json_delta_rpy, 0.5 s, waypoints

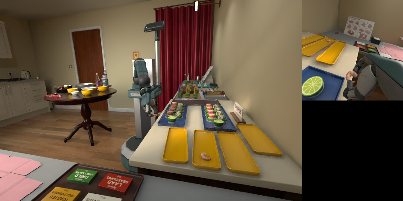R 748 412 48, 2 45 -89, 100 -4 0, 17, tips 17 24 107, 17 67 107, 6 44 67. Base. Camera 1455 672 314, -91 -35 -23, -35 93 -4

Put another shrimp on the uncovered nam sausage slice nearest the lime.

{"arm": {"position": {"x": 0.2, "y": 0.3, "z": -0.5}, "rotation": {"roll": 0.0, "pitch": 0.1, "yaw": 0.1}, "grip": 0.14, "thumb": {"thumb_x": 0.5, "thumb_y": 1.9, "thumb_z": -1.1}, "index": {"index_x": 0.5, "index_y": -3.5, "index_z": -0.9}, "middle": {"middle_x": 0.0, "middle_y": 0.0, "middle_z": 0.1}}, "base": {"forward": -109.7, "left": 7.2, "turn_left": -7.7}}
